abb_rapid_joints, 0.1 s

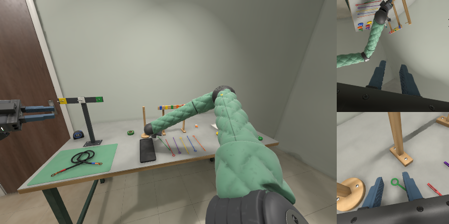R joints -50 116 25 109 43 -74 -62, 754 -660 43, 38 -68 -62, -87 -49 0, 40. L joints 57 11 -23 100 100 -75 -61, 761 -84 391, -12 -98 -12, 83 -17 53, 30. Torso joints 543. Camera 124 -75 544, 62 -71 -33, -75 -66 0
T_ROB_R: MoveAbsJ [-49.7,116.1,25.4,109.1,43.4,-74.5,-62.4], vmax, fine, tool0;
T_ROB_R: g_MoveTo 40.0;
T_ROB_L: MoveAbsJ [57.3,10.6,-23.3,99.9,100.4,-74.9,-61.3], vmax, fine, tool0;
T_ROB_L: g_MoveTo 29.7;
Set_torso [542.5];

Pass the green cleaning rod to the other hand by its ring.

T_ROB_R: MoveAbsJ [-50.7,116.3,25.3,108.2,43.1,-73.5,-62.0], vmax, fine, tool0;
T_ROB_R: g_MoveTo 34.4;
